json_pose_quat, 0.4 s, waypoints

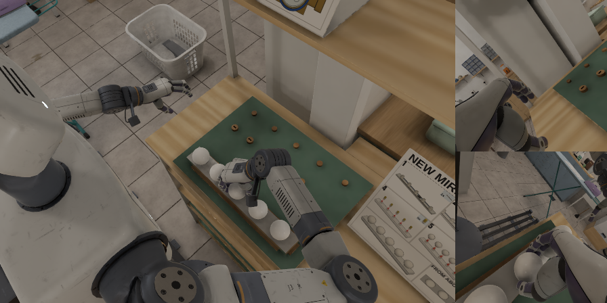R 370 6 78, 0 -1 -100, -44 90 -1, 46, tips 16 15 124, 23 77 125, 7 77 125, -10 41 57, -22 41 51. L 437 352 136, 45 -11 -88, -86 20 -47, 71, tips 15 -4 124, 23 -90 125, 6 -90 125, -10 -40 66, -21 -39 60. Base. Camera 135 -373 1022, 27 45 -85, 74 -67 -12
{"right": {"position": [0.370, 0.006, 0.078], "rotation": [0.001, 0.228, -0.974, 0.004], "gripper": 0.046, "thumb": [0.016, 0.015, 0.124], "index": [0.023, 0.077, 0.125], "middle": [0.007, 0.077, 0.125], "ring": [-0.010, 0.041, 0.057], "little": [-0.022, 0.041, 0.051]}, "left": {"position": [0.437, 0.352, 0.136], "rotation": [0.150, -0.602, 0.761, -0.188], "gripper": 0.071, "thumb": [0.015, -0.004, 0.124], "index": [0.023, -0.090, 0.125], "middle": [0.006, -0.090, 0.125], "ring": [-0.010, -0.040, 0.066], "little": [-0.021, -0.039, 0.060]}, "base": [0.000, 0.000, 0.000]}

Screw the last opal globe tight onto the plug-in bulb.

{"right": {"position": [0.371, 0.007, 0.078], "rotation": [0.001, -0.210, -0.978, 0.000], "gripper": 0.032, "thumb": [0.016, 0.032, 0.122], "index": [0.023, 0.069, 0.124], "middle": [0.006, 0.070, 0.124], "ring": [-0.011, 0.043, 0.055], "little": [-0.021, 0.041, 0.051]}, "left": {"position": [0.437, 0.353, 0.136], "thumb": [0.015, -0.003, 0.124]}}
